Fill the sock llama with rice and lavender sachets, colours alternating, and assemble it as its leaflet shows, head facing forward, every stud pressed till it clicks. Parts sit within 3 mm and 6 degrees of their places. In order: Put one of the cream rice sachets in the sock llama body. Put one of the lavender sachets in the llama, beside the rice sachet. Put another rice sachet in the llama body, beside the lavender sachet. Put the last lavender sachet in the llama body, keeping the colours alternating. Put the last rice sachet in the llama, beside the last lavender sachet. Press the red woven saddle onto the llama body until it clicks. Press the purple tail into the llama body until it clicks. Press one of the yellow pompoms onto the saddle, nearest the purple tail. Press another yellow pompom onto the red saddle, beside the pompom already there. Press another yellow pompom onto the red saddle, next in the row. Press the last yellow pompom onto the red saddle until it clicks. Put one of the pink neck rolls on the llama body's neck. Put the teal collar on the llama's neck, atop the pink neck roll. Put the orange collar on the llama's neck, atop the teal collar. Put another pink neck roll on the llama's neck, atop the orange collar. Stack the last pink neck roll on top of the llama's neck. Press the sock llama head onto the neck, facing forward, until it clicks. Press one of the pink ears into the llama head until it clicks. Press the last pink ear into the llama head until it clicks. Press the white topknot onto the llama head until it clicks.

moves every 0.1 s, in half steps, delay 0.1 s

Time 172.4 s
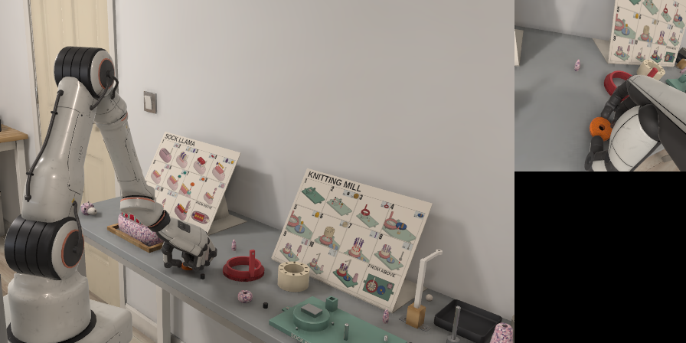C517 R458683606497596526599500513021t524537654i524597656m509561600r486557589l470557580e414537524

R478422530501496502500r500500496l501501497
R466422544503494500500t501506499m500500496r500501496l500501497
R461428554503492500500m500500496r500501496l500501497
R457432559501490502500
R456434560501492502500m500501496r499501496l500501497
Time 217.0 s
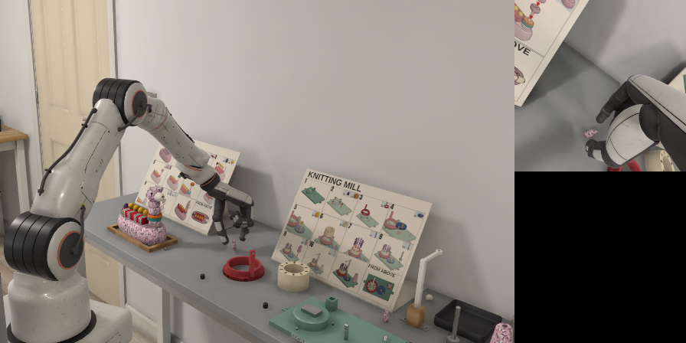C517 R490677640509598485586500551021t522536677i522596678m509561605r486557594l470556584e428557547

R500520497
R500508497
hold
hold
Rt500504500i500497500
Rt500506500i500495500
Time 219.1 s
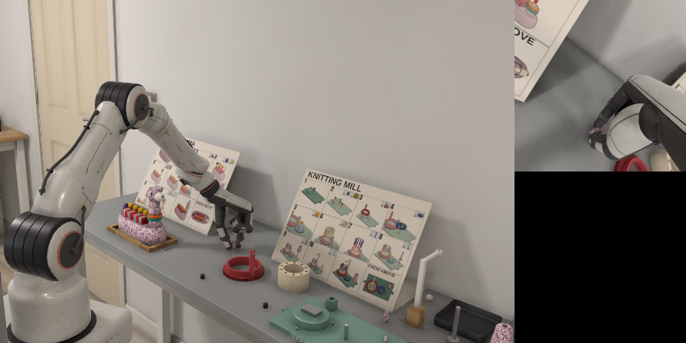C517 R490680640509599485586500550001t521549677i523581679m509562598r486557588l470557579e428559548

Rm500501497l500501497
hold
R500494497500502500500t501507498m500501498r499502498
R500474497500504500500
R496450501500506500500
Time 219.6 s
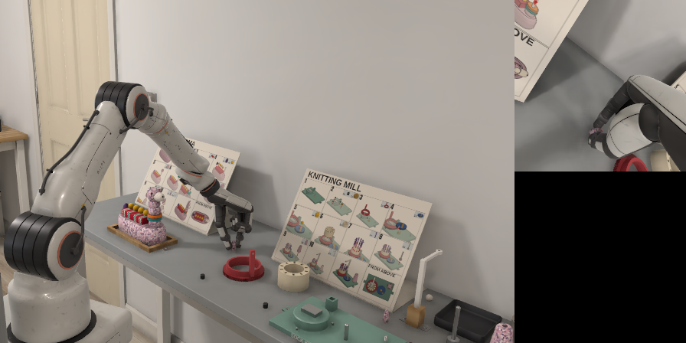C517 R490680640509598485587500550001t521549677i523581679m509563595r486559584l469558576e428558548

R475432507501506502500
R453424512502506503500
R438426515504506502500
R429430520504506502500
R425432521502506503500
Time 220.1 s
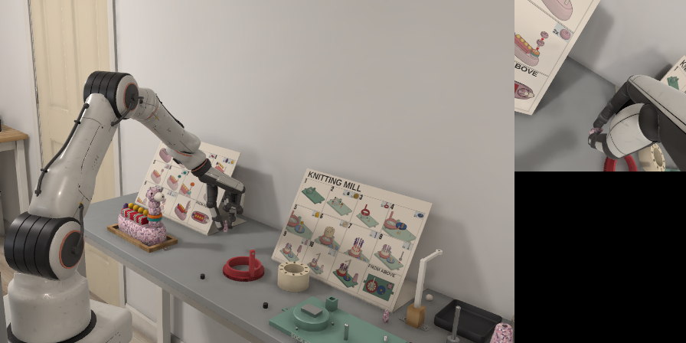C517 R479661643507599488590499544001t521549677i523581679m509563594r486559584l469558576e420551543

R425432518502504503500
R426434515502504503500
R424434514502506503500
R426434513500508503500
R425432511496512501500
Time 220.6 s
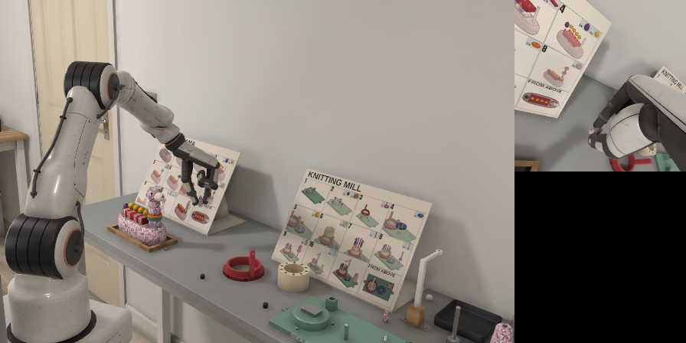C517 R459644648504600491592500539001t521549677i523581679m509563594r486559584l469558576e412547539

R425432511494514499500
R423434509494514499500
R421434506493514501500
R424442504492514499500
R431474503492516499500
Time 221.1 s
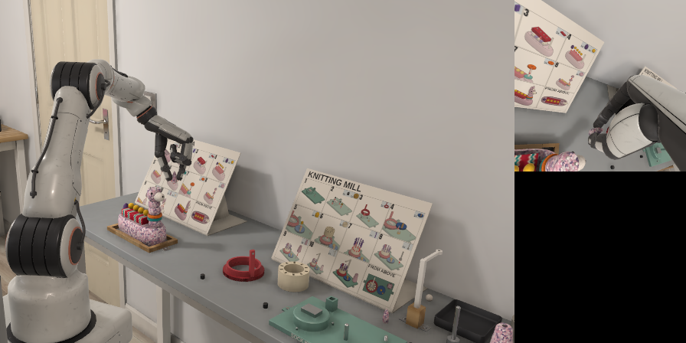C517 R438626650504599487596500527001t521549677i523581679m509563594r486559584l469558576e404550543

R444512503493516501500
R467538500496512501500
R490540497498506501500
R502526496
hold
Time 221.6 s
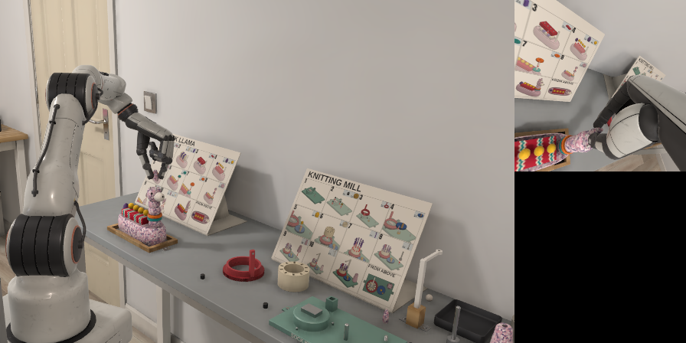C517 R428631651503598483599500517001t521549677i523581679m509563594r486559584l469558576e400555549

R500498497
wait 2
R499500496
R499502496502500499500
R499506496
R502508496
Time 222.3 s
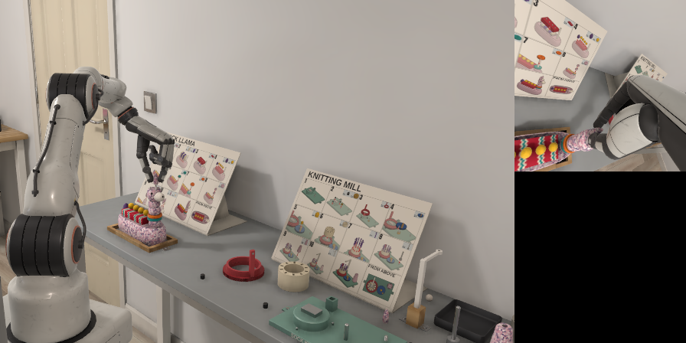C517 R427632651503599483599500517001t521549677i523581679m509563594r486559584l469558576e400555549

R502508496
R500504497
R500500497
hold
hold
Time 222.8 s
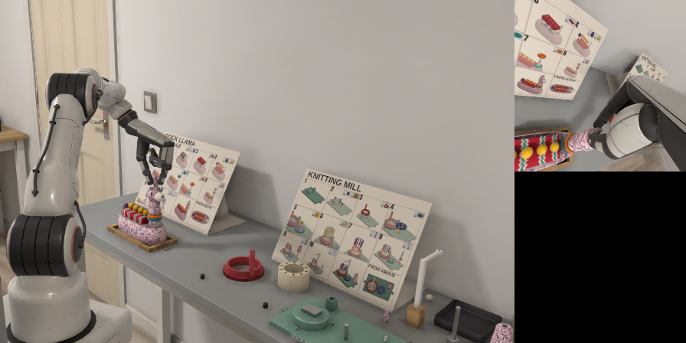C517 R427633651503599483599500517001t521549677i523581679m509563594r486559584l469558576e400555549

hold
R500504497t502509498i501491497m500499500
R499508496t502516495i502484494
R499514493t504523492i504477491m500500499r500500499l501500499
R501518492t503524492m500501497r500501497l500501498
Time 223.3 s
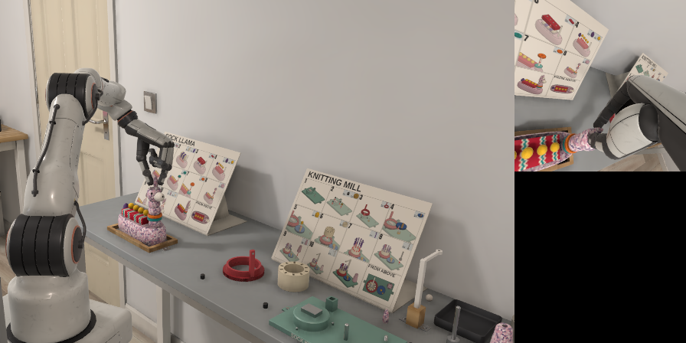C517 R427634651503599484599500517000t521550677i523580679m509563594r486559584l469558576e400555549

R499520493t503523492m500501496l500501497
R499520493497502500500i503477491r500501497
hold
hold
R501510494
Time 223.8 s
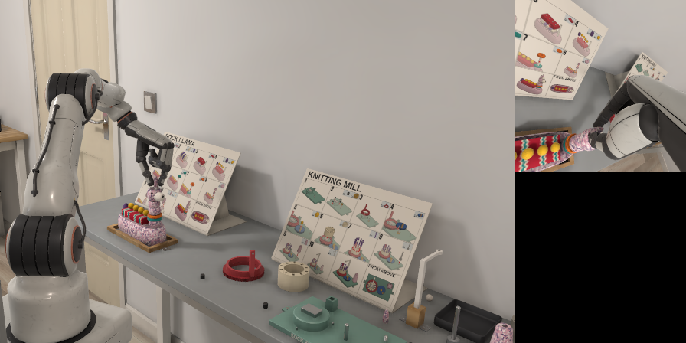C517 R427634651503599484599499516000t521551676i523580679m509564591r486560580l469559573e400555549

R500502497t502522493m500500498r499501499
R500494497
R500488497
R500488497
hold
